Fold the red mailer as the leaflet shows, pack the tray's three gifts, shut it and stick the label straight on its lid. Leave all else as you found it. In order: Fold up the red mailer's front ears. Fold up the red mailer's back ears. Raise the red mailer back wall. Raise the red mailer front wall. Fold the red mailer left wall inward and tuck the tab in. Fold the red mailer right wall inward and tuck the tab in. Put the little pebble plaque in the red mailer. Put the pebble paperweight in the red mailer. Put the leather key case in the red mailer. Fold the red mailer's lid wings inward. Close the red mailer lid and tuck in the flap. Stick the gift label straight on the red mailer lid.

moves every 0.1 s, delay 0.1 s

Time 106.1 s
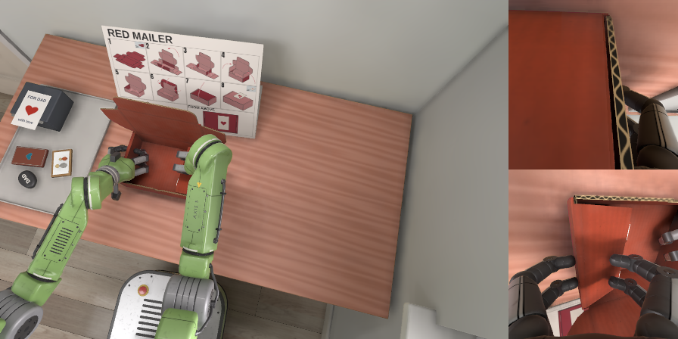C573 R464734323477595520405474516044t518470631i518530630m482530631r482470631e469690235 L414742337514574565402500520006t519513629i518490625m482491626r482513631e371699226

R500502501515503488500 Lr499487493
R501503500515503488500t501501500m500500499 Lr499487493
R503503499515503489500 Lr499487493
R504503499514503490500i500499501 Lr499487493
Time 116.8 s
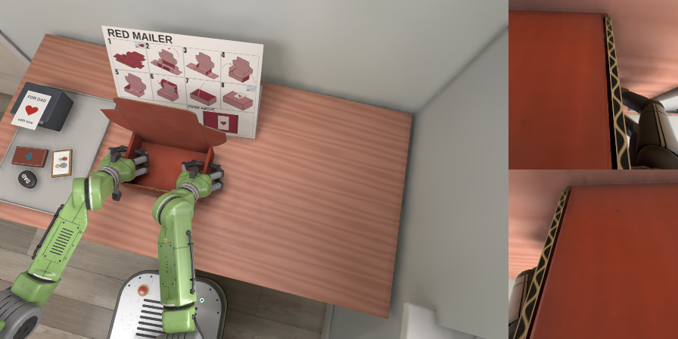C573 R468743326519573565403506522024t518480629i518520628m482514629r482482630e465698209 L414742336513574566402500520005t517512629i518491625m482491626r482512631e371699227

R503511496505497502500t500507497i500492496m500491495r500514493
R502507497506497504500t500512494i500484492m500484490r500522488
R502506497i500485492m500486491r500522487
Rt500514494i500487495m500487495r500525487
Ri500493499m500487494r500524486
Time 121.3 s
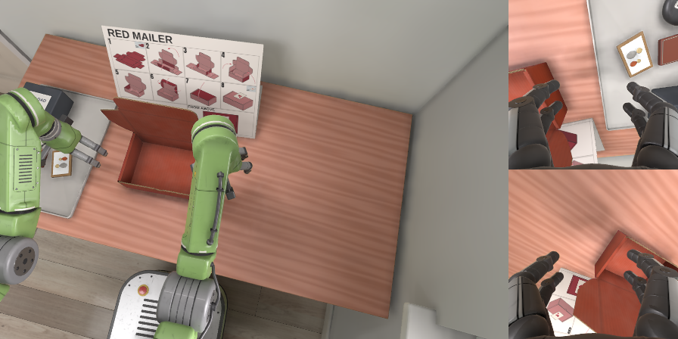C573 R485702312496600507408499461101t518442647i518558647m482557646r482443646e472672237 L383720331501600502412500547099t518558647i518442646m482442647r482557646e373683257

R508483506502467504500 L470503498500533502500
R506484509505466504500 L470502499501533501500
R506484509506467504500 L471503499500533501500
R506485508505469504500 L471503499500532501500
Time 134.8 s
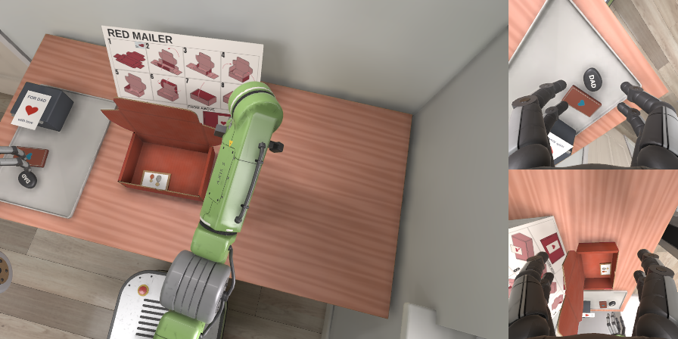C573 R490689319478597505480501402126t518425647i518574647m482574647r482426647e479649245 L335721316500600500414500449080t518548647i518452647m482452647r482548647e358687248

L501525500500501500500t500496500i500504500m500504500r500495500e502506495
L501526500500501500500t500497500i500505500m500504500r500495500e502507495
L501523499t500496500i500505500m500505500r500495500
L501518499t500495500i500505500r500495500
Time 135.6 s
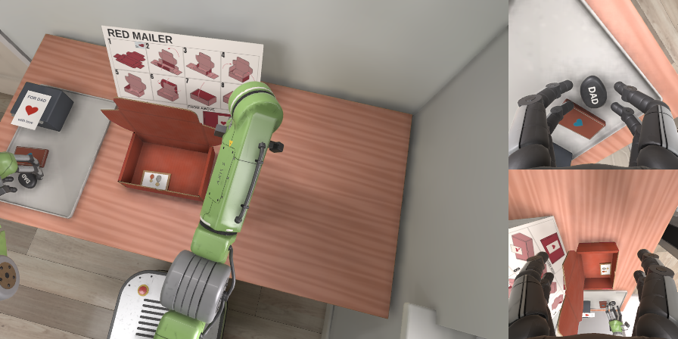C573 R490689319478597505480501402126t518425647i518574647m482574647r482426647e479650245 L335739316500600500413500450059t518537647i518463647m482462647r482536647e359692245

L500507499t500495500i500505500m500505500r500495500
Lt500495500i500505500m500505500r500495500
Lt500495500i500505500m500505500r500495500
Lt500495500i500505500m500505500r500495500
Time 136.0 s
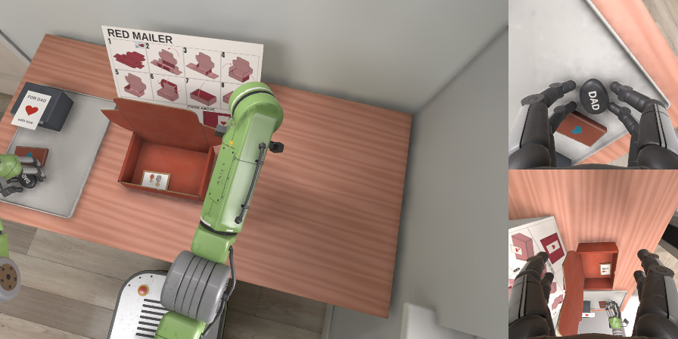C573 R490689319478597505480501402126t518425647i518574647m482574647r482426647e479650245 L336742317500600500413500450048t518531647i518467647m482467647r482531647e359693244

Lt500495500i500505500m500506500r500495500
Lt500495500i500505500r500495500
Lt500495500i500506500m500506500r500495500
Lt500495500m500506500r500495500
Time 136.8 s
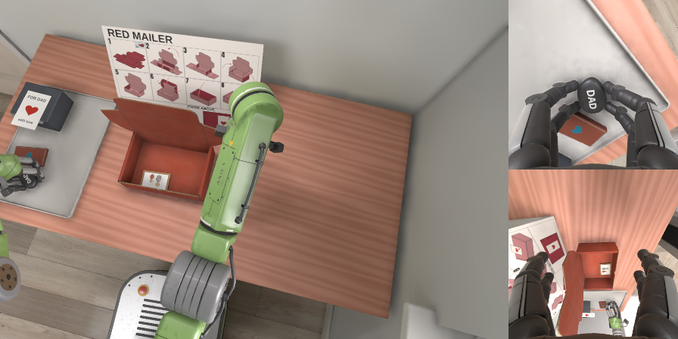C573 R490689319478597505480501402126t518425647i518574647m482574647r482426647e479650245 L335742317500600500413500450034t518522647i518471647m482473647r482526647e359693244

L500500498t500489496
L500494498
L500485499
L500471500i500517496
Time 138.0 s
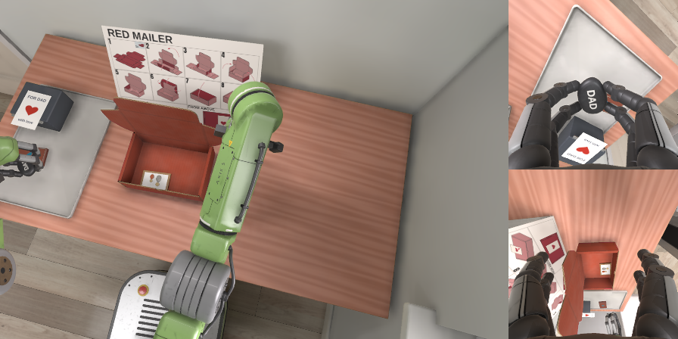C573 R490689319478597505480501402126t518425647i518574647m482574647r482426647e479650245 L352718321499600500404499470032t519521646i518473646m482475646r482525646e363683249

L560500514500522499500
L560500513500521499500
L560500512501519499500
L561500509502514499500
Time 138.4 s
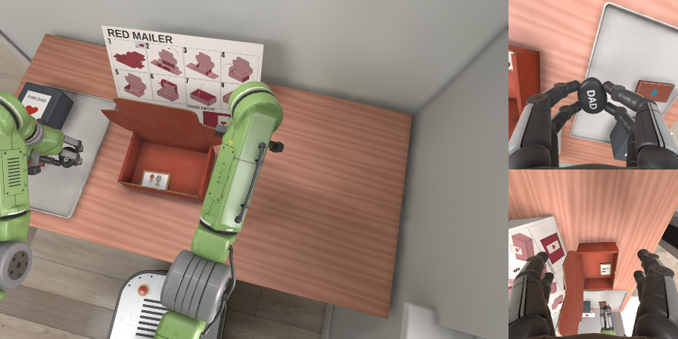C573 R490689319478597505480501402126t518425647i518574647m482574647r482426647e479650245 L378719327499600499400499503032t519521646i518473646m482475646r482525646e371682255

L562500507503509499500
L561499504504505499500
L561499503505501498500
L561500502506500498500
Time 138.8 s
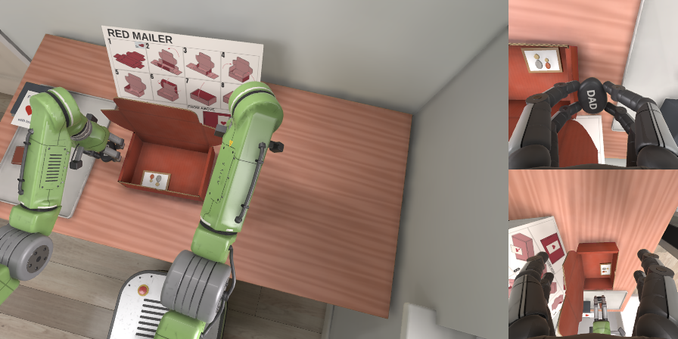C573 R490689319478597505480501402126t518425647i518574647m482574647r482426647e479650245 L405719331499600503402499518032t519521646i518473646m482475646r482525646e382682260

L557502502505500498500
L541514502504499498500
L522528503
L507535503
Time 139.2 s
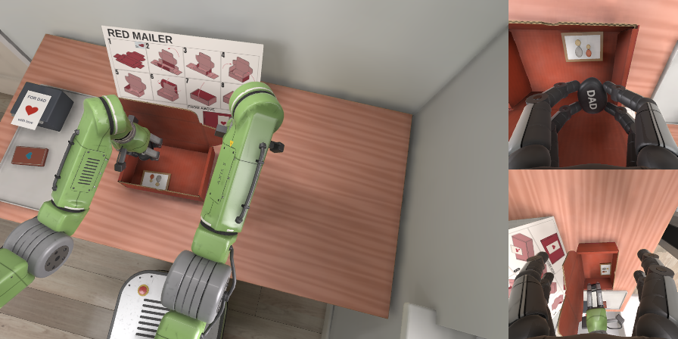C573 R490689319478597505480501402126t518425647i518574647m482574647r482426647e479650245 L429722333501600509402499518032t519521646i518473646m482475646r482525646e392681262

L498535503
L496529502
L496522501501500499500
L497517500
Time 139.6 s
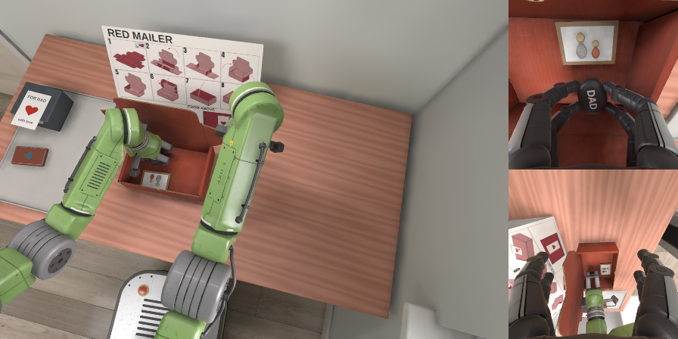C573 R490689319478597505480501402126t518425647i518574647m482574647r482426647e479650245 L431737334501600509402499518032t519521646i518473646m482475646r482525646e392684261

L498513499
L499507499
hold
hold
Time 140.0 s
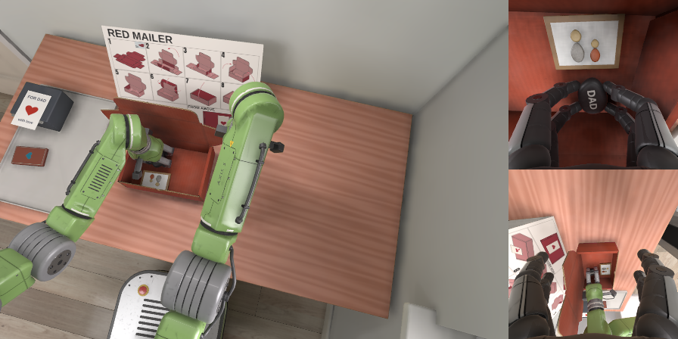C573 R490689319478597505480501402126t518425647i518574647m482574647r482426647e479650245 L430742334502599510402500518031t519521646i518473646m482476646r482525646e391685261

hold
L499503499t500495498i500508498m500508498r500491498
L499504499t499500500i500501500m500501500r500499500
L498503499t500501500i500499500m500499500r500501500
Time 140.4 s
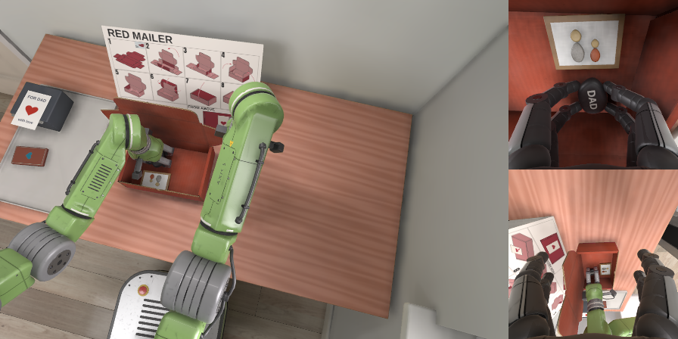C573 R490689319478597505480501402126t518425647i518574647m482574647r482426647e479650245 L430742334502599510402500518032t519521646i518473646m482475646r482526646e391685261

L498500499t500502501i500498501m500498500r500501500
L499488499t500502500i500498500m500498499r500501499
L501474497t500503500i500497501m500497500r500502500
L504462495t500510500i500491500m500492500r500508500
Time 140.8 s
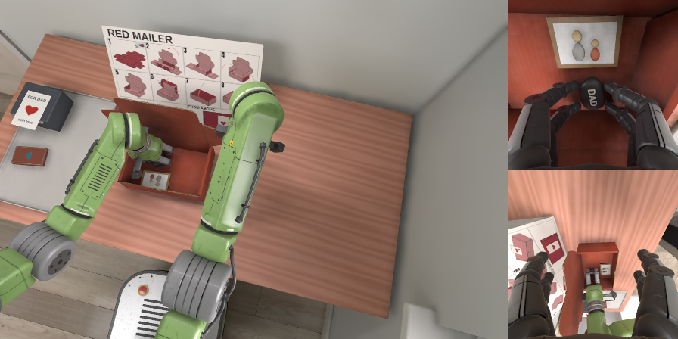C573 R490689319478597505480501402126t518425647i518574647m482574647r482426647e479650245 L430739334502599510402500518036t519524646i518471646m482473646r482527646e391685261

L503459492t500515500i500486500m500487500r500514500
L489465493499500500500t500517500i500485500m500485500r500516500
L470475494497500501500i500490500r500510500
L452486497496500501500i500497500
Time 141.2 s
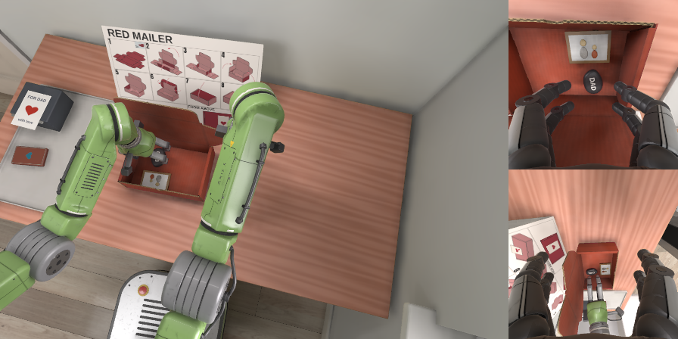C573 R490689319478597505480501402126t518425647i518574647m482574647r482426647e479650245 L428724332502600510402500518067t519540646i518457647m482460646r482541647e391683261

L440494499495500501500
L435498499495500501500
L435498499495502501500
L435499499496509502500
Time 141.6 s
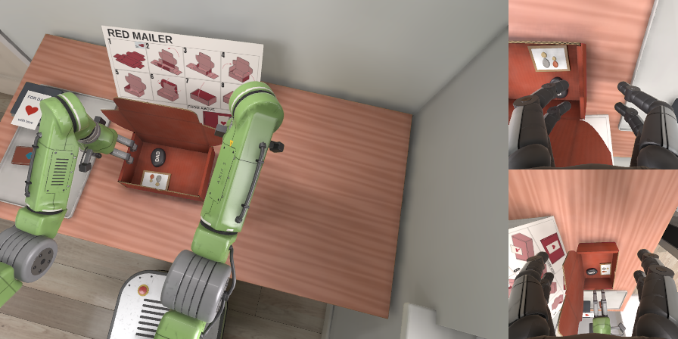C573 R490689319478597505480501402126t518425647i518574647m482574647r482426647e479650245 L403721331501600504402501519071t519543646i518456647m482456646r482544647e382684259

L438499499497518502500
L443500499499526501500
L448500499500532501500
L451501499500534501500
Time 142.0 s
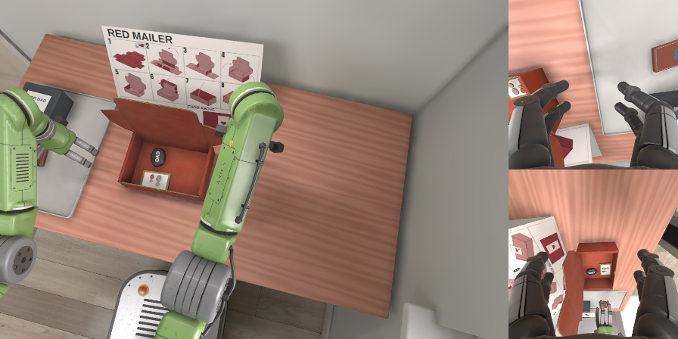C573 R490689319478597505480501402126t518425647i518574647m482574647r482426647e479650245 L378721330501600500412501548071t519543646i518456647m482456646r482544647e372683257

L453500500500534501500
L453500500500534501500
L453500499500534501500
L453500500500534501500
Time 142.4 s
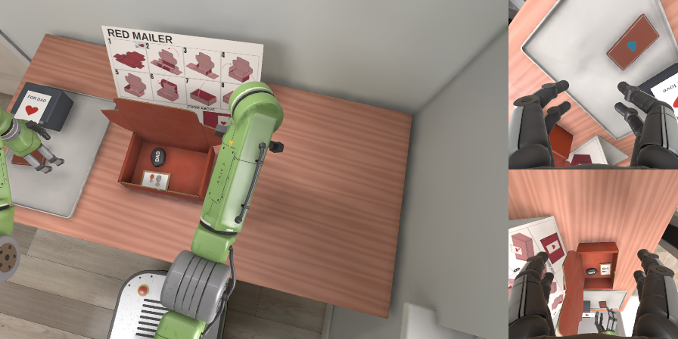C573 R490689319478597505480501402126t518425647i518574647m482574647r482426647e479650245 L357721330501600500447501585071t519543646i518456647m482456646r482544647e365680257

L455500500500534501500
L457500500501532501500
L462500499501528500500
L472499499500521500500
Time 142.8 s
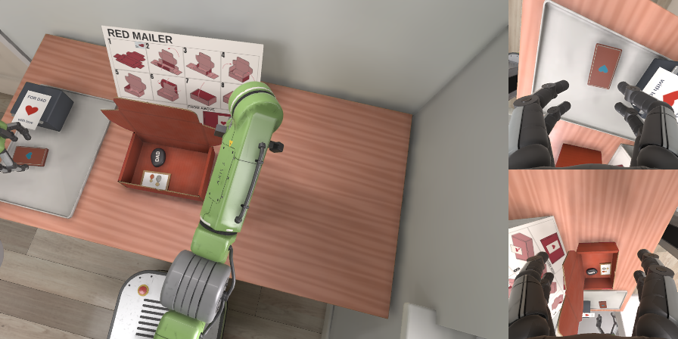C573 R490689319478597505480501402126t518425647i518574647m482574647r482426647e479650245 L338721331500600500493500600071t519543646i518456647m482456646r482544647e358677258

L482499499500513501500
L492499499500506501500
Re500501501 Le500495500
hold
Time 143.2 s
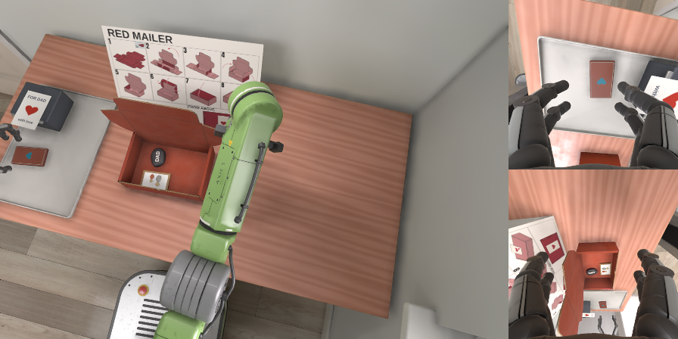C573 R490689319478597505480501402126t518425647i518574647m482574647r482426647e479650245 L331721330500600500510500599071t519543646i518456647m482456646r482544647e354675259

L501499499501500500500
hold
hold
L500512503t500499500m500501500r500499500
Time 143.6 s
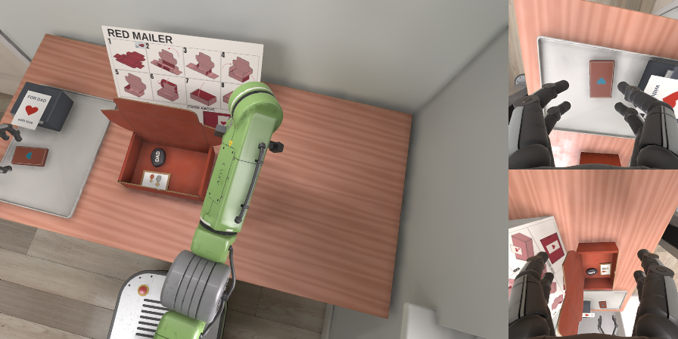C573 R490689319478597505480501402126t518425647i518574647m482574647r482426647e479650245 L331721330500600500511500599071t519543646i518456647m482456646r482544647e355674258

L500526506501499500500i500502500
L500532507
L500530507502499500500i500501500m500501500
L500525505
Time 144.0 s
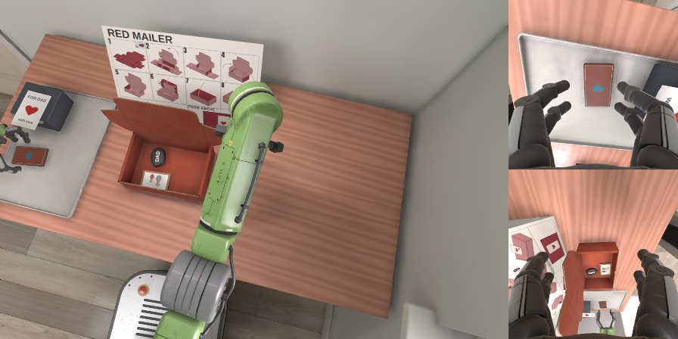C573 R490689319478597505480501402126t518425647i518574647m482574647r482426647e479650245 L331732333500600501510499600069t519543646i518457647m482457646r482543647e354677259

L501520503
L501516501
L500513499
L500507499
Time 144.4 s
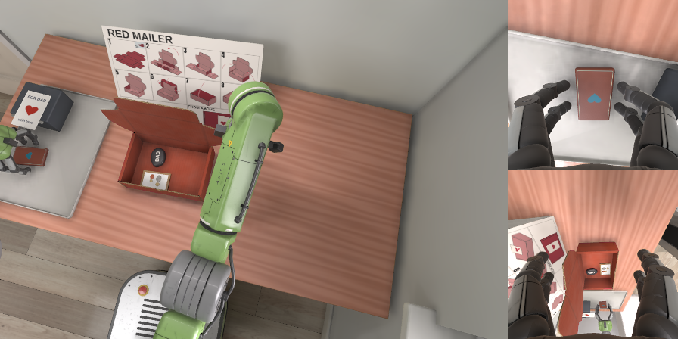C573 R490689319478597505480501402126t518425647i518574647m482574647r482426647e479650245 L331741335500600502509498600069t519543646i518457647m482457646r482543647e354680260

hold
hold
Lt500495500i500505500m500505500r500495500
hold
Lt500495500m500505500r500495500
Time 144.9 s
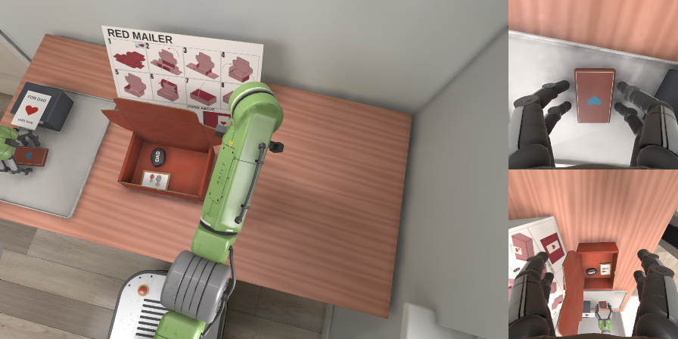C573 R490689319478597505480501402126t518425647i518574647m482574647r482426647e479650245 L331742335500600502509498600068t519542646i518457646m482457646r482542647e354680260

Lt500495500i500505500m500505500r500495500
Lt500495500i500505500m500505500r500495500
Lt500495500i500505500m500505500r500495500
Lt500495500i500505500m500505500r500495500
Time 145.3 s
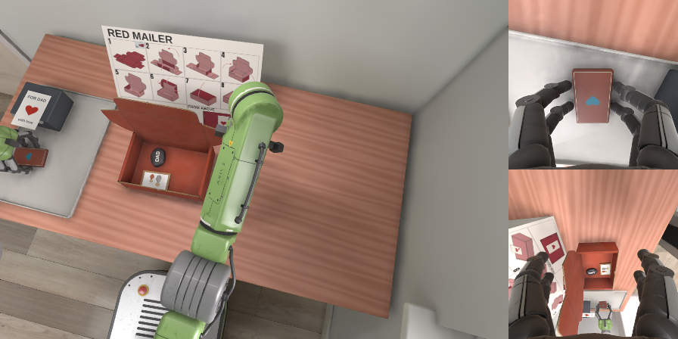C573 R490689319478597505480501402126t518425647i518574647m482574647r482426647e479650245 L331742335500600502509498600058t519535646i518461646m482462646r482536647e354680260

Lt499500500i500501500m500500501r500499500
Lt500497499i500506500m500506500r500495499
Lt500493499i500512499m500512499r500490498
Lt500490498i500515498m500516498r500486497
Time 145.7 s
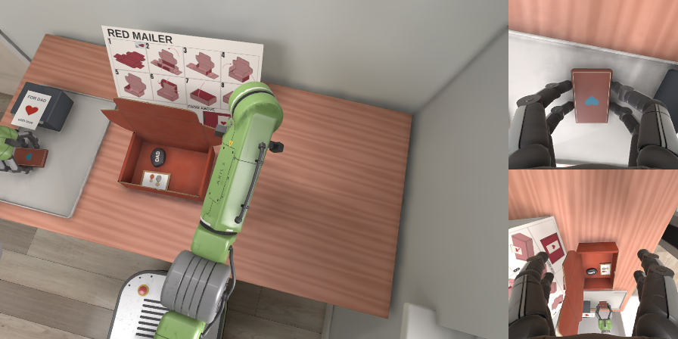C573 R490689319478597505480501402126t518425647i518574647m482574647r482426647e479650245 L331742335500600502509498600055t518533646i518462646m482462646r482534646e354680260

hold
Lm500514498
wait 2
L500494497
L500485495
L499473492500500500500
L499463489499499500500
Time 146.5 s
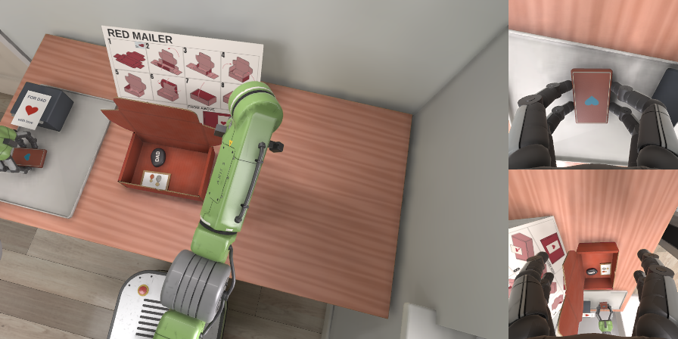C573 R490689319478597505480501402126t518425647i518574647m482574647r482426647e479650245 L331739334500600502509498600053t518532646i518463646m482463646r482533646e355680259

L501458488499498500500
L505458488499496500500
L518468491498487500500
L533480495499477500500
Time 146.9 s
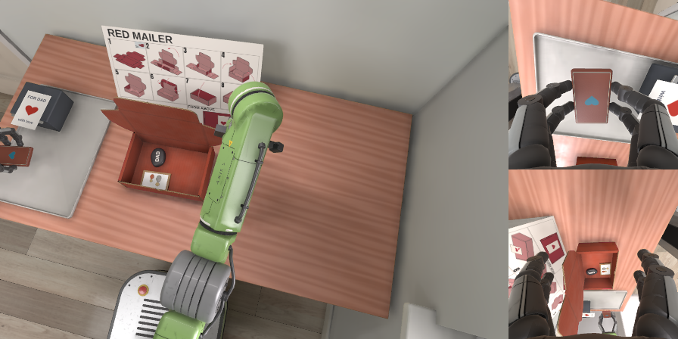C573 R490689319478597505480501402126t518425647i518574647m482574647r482426647e479650245 L332723330500600501506499600053t518532646i518463646m482463646r482533646e355676257

L542491498499471500500
L546497500499468499500
L547500500500467499500
L547501500500467500500
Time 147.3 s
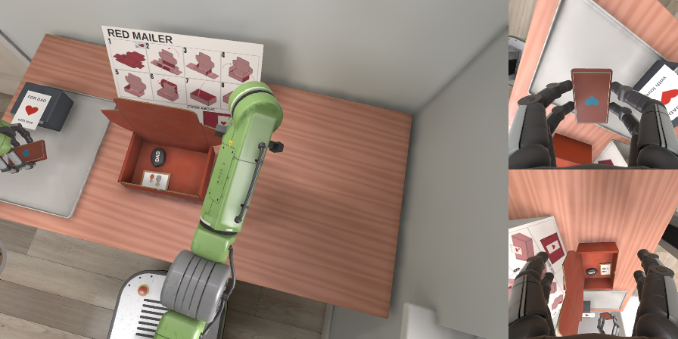C573 R490689319478597505480501402126t518425647i518574647m482574647r482426647e479650245 L348718329500600500466500594053t518532646i518463646m482463646r482533646e361677256

L546501500500467500500
L547500501500466499500
L547500500500466499500
L547500500500467499500
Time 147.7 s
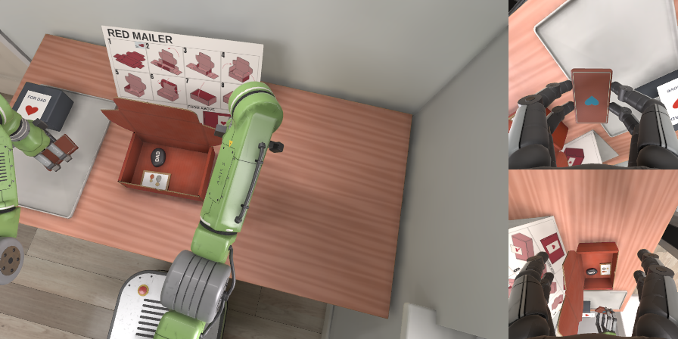C573 R490689319478597505480501402126t518425647i518574647m482574647r482426647e479650245 L369718330499600500425499566053t518532646i518463646m482463646r482533646e368680256

L550500500500469499500
L554500499500473499500
L558500497500482499500
L560499495500492499500
